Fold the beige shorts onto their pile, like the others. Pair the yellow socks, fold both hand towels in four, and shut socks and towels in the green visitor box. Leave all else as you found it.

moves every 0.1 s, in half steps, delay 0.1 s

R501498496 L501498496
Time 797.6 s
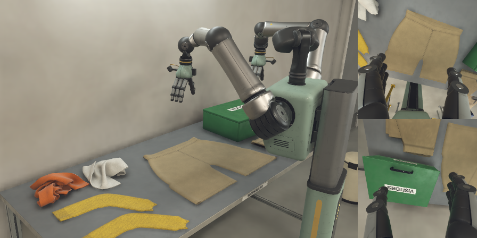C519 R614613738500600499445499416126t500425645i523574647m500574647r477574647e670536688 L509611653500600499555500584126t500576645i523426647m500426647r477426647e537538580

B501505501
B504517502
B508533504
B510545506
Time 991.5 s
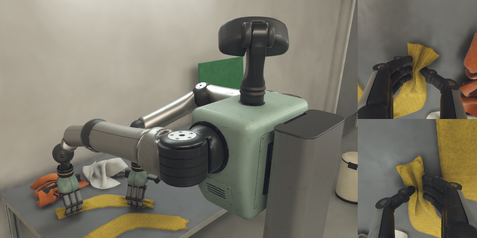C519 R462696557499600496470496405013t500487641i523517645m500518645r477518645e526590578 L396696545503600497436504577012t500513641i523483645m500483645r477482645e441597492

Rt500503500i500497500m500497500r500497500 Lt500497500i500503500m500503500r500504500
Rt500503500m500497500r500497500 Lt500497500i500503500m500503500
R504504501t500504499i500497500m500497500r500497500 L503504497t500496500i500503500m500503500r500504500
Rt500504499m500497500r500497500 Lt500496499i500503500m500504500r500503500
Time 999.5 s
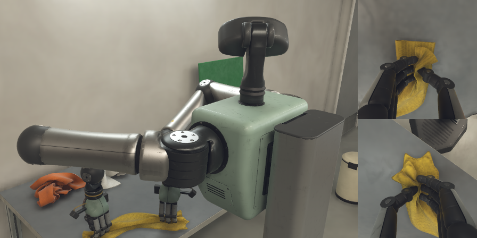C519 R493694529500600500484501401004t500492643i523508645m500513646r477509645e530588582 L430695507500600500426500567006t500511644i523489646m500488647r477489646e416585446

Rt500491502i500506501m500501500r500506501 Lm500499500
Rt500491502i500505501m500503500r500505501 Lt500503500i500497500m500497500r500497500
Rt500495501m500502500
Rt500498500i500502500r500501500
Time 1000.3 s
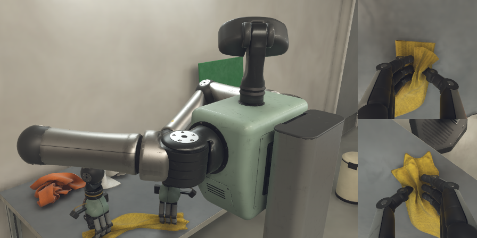C519 R493694529500600501484501401019t500481645i523517647m500517647r477517647e530588582 L430695507500600500426500567019t500519645i523483647m500483647r477483647e416585446

Rt500498500i500502500m500502500r500502500 Lt500502500i500498500m500498500r500498500
Rt500497500i500503500m500503500r500503500 L501498499t500503500i500497500m500497500r500497500
Lm500498500r500498500
hold
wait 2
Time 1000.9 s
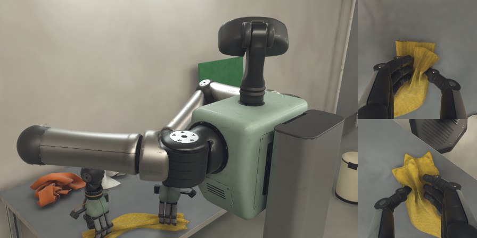C519 R493694529500600501484501401025t500478645i523521647m500521647r477521647e530588582 L430695507500600500426500567025t500522645i523479647m500480647r477480647e416585446

Rt500498500i500502500m500502500r500502500 Lt500502500i500498500m500497500r500498500
Rt500497500 Lr500497500
Ri500502500m500502500r500502500 Lt500502500i500498500
hold
Rt500498500i500502500m500502500r500502500 Lt500502500i500498500m500498500r500498500
Rt500497500i500503500m500503500r500503500 L504498498t500503500i500497500m500497500r500497500
hold
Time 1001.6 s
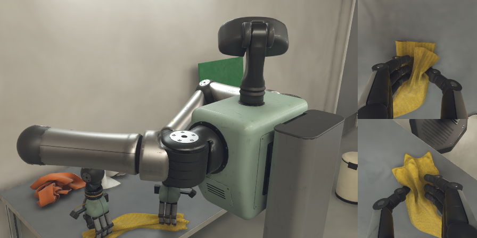C519 R493694529500600500484501401032t500475645i523524647m500524647r477524647e530588582 L430695507500600500426500567031t500525645i523476647m500476647r477476647e416585446

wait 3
Rt500498500i500502500m500502500r500502500 Lt500502500i500498500m500498500r500498500
Rt500497500i500503500m500503500 Lt500503500i500497500
Rr500502500 Lr500498500
hold
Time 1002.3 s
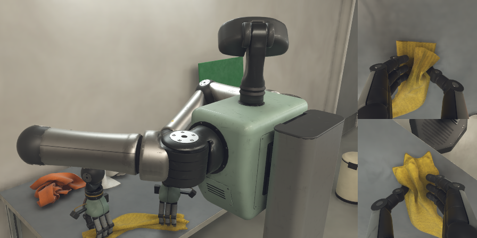C519 R493694529500600501484501401040t500470645i523528647m500528647r477527647e530588582 L430695507500600500426500567039t500529645i523472647m500473647r477472647e416585446

hold
hold
Rt500498500i500502500m500502500r500502500 Lt500502500i500498500m500498500r500498500
Rr500503500 Lt500503500m500497500r500497500
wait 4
Rt500498500i500502500m500502500r500501500 Lt500502500i500498500m500498500r500498500
Rt500497500i500503500m500503500r500503500 Lt500503500i500497500m500497500
L504496498r500498500
hold
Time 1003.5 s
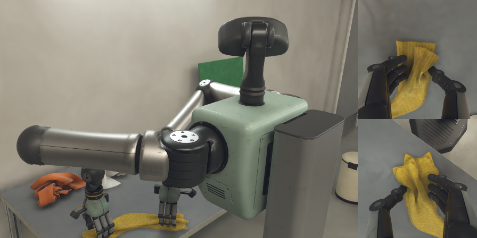C519 R493694529500600501484501401047t500467645i523532647m500532647r477532647e530588582 L430695507500600500426500567048t500534645i523468647m500468647r477468647e416585445

L501498499t500501500
hold
Rt500498500i500502500m500502500r500501500 Lt500502500i500498500m500498500r500497500
Rt500497500i500503500m500503500r500503500 L503498500t500503500i500497500m500497500
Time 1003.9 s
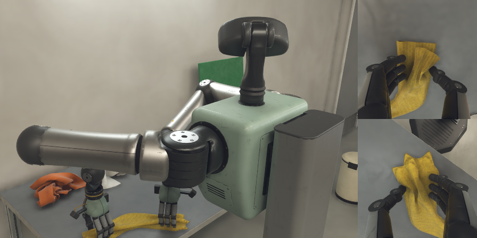C519 R493694529500600500484501401051t500465645i523534647m500534647r477534647e530588582 L430695506500600500426500567052t500536645i523466647m500466647r477466647e416585445

R503496500
Rr500502500
Lt500501500
hold
R500500500t500497500i500502500m500502500r500502500 Lt500502500i500497500m500498500r500497500
Ri500503500m500503500r500503500 Lt500503500
Lm500498500
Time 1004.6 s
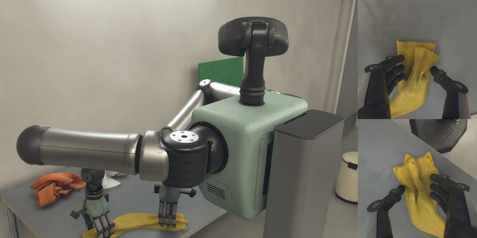C519 R493694529500600501484501401056t500463645i523536647m500536647r477536647e530588582 L430695506500600500426500567056t500538645i523464647m500464647r477464647e416585445

hold
R503494500t500498500i500502500m500502500r500502500 L503494500t500502500i500498500m500498500r500498500
R503488500t500497500r500502500 L503488500t500502500m500498500r500498500
R501478501i500502500m500502500 L503480500t500502500i500498500m500497500r500498500
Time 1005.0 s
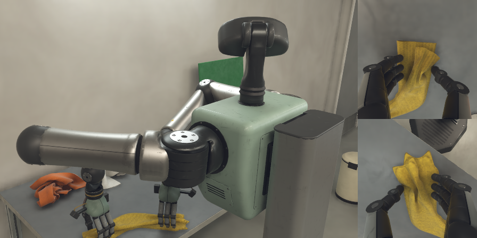C519 R493693529500600500484501401061t500460645i523538647m500538647r477539647e530587582 L430694507500600500426500567060t500540645i523461647m500462647r477462647e416584445

R500468503t500497500i500503500m500503500r500503500 L500472500t500503500i500497500m500497500r500497500
R499462501r500502500 L499464501
R499464501t500496500i500504500m500504500r500503500 L500460503t500504500i500497500m500497500r500496500
R497468503500504500500t500498500i500502500m500502500 L500460503t500502500r500498500
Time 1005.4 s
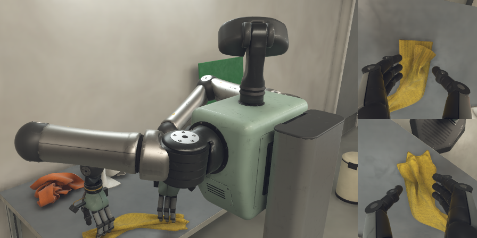C519 R493686530500600501484501401066t500458645i523541647m500541647r477541647e531583583 L430687507500600500426500567066t500542645i523459647m500459647r477459647e416581444

R496474504500510500500t500497500i500503500m500503500r500503500 L496462504t500503500i500498500m500497500r500498500
R490478505500514500500 L493462507i500498500r500498500
R483480503500518500500t500497500r500502500 L489460512500502500500
R479482502499522501500i500502500m500502500r500502500 L483456515t500502500i500498500
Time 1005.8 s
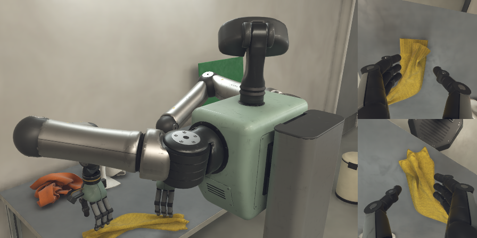C519 R490681530500600500474501403071t500455645i523544647m500544647r477543647e531580583 L428679508500600500426500568070t500545645i523457647m500457647r477457647e416577443

R476482502499524501500 L478454518e506472514
R472482504500526500500t500498500i500502500m500502500r500502500e488486489 L475452521500502500500m500499500r500499500
R469482504500528500500e485474486 L472452521
R465482503499528501500t500498500r500502500e484472482 L470452521t500501500i500499500m500498500r500499500e509468520
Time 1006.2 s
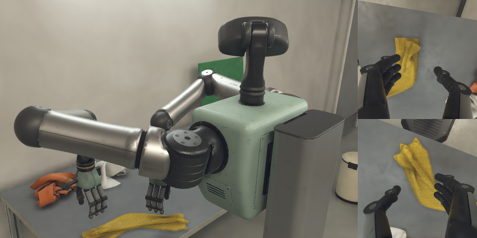C519 R484678531500600500456500410074t500453645i523545647m500545647r477545647e529577581 L422669513500600500427500568072t500546645i523456647m500456647r477456647e417571444

R463482501499530501500m500501500e484480482 L468452525499502501500r500499500
R463484501500530500500t500498500i500502500m500502500e483496484 L467452526t500502500i500498500r500498500
R460484501499530501500r500501500e484504485 L467452526500502500500i500499500r500499500e514470526
R460486501499532501500t500498500r500502500e484498485 L467454526500502500500i500499500m500499500r500499500e518462531
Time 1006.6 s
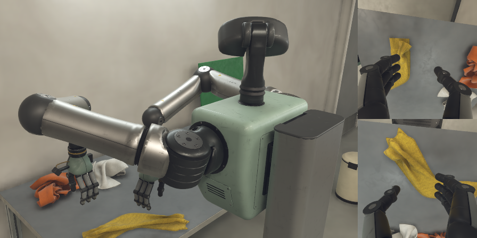C519 R475674531500600499437499422077t500452645i523547647m500547647r477546647e526574577 L414659518500600500428500569074t500547645i523455647m500455647r477455647e419564449

R462486503500532503500e481486479 L467456526500502500500i500499500r500499500e518468533
R463486501500530503500i500502500m500502500e481482477 L468458525t500501500m500499500
R465488500499528501500e484492482 L471460522500502500500
R467490500500528500500t500498500r500501500 L472464521t500501500i500499500m500499500r500499500
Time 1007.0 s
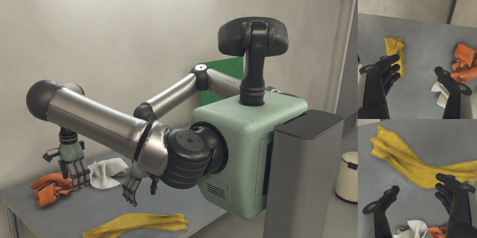C519 R466672531499600499421498439080t500451645i523548647m500548647r477548647e522571573 L407650524501600500429500570076t500548645i523454647m500454647r477454647e423558454

R470490502500528500500 L474468519
R476492502499526501500i500502500m500501500r500502500 L478472518499502501500t500501500i500498500m500498500r500498500
R480492501499524501500 L483474515
R486494500500520503500t500498500m500502500r500502500 L489480512t500502500
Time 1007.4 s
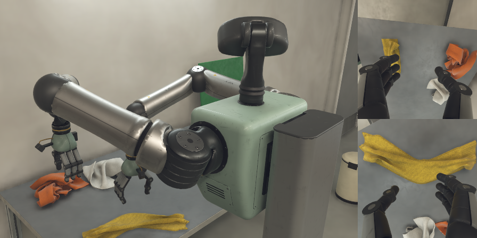C519 R460670532498600499410498456082t500450645i523549647m500549647r477549647e519573570 L401644528500600499430501571078t500548645i523453647m500453647r477453647e425556460

R490496499501518501500 L492486506
R496496499500514500500 L496492504t500501500
hold
L503498500
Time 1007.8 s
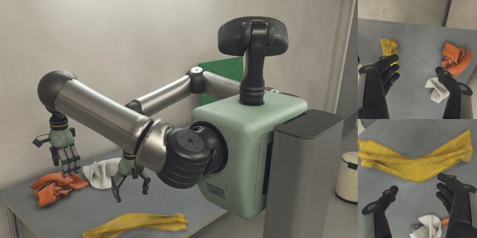C519 R458670532498600499406498465084t500448645i523550647m500550647r477550647e519573570 L399642529500600500429501571079t500549645i523452647m500453647r477452647e426555462

hold
hold
R503502500
R503508500
R503516500
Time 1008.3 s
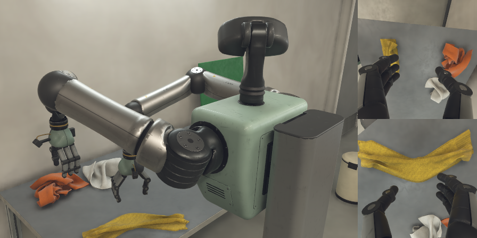C519 R458671532498600499406498465085t500448645i523550647m500550647r477550647e518574570 L399642529500600499429500571079t500549645i523452647m500453647r477452647e426555462

R503522497
R503526497
R503530500
R503534500
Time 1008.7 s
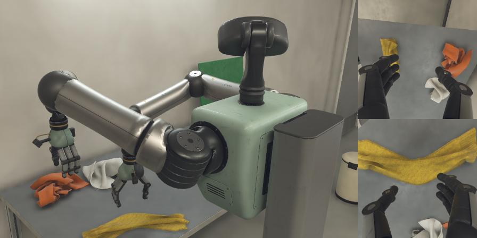C519 R458677531498600499406498465085t500448645i523550647m500550647r477550647e518578569 L399642529500600499429500571079t500549645i523452647m500453647r477452647e426555462

R504538498e493520493
R503538497
R503538497
R503536497
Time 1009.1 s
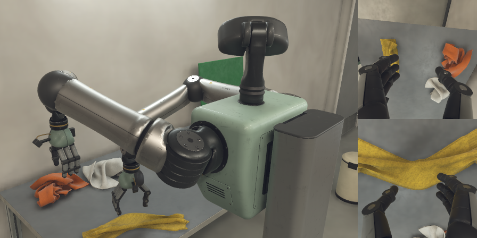C519 R458685531498600499406498465085t500448645i523550647m500550647r477550647e516582568 L399642529500600499430500571079t500549645i523452647m500453647r477452647e426555462

R504534498
R503530500
R503524500
R503516500
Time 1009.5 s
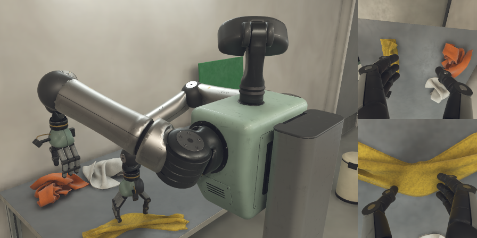C519 R458692531498600499406498465085t500448645i523550647m500550647r477550647e516587567 L399643529500600499429500571079t500549645i523452647m500453647r477452647e426555461

R503508500501500501500
hold
R504500498
hold
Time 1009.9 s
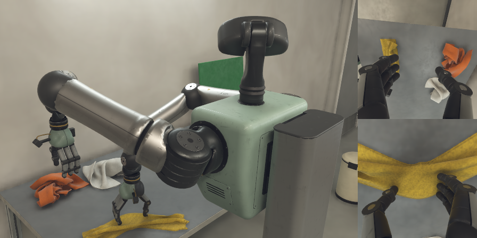C519 R458694531498600499406498465085t500448645i523550647m500550647r477550647e515588567 L399642529500600499429500571079t500549645i523452647m500453647r477452647e426555461

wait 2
R503500500
R503502500
R503504500
R501506499
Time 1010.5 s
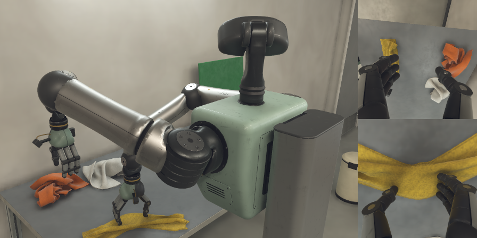C519 R458694531498600499406497465085t500448645i523550647m500550647r477550647e515588567 L399642529500600499429500571079t500549645i523452647m500453647r477452647e426555462

R501506499
R503504500
R503504500
R503504500
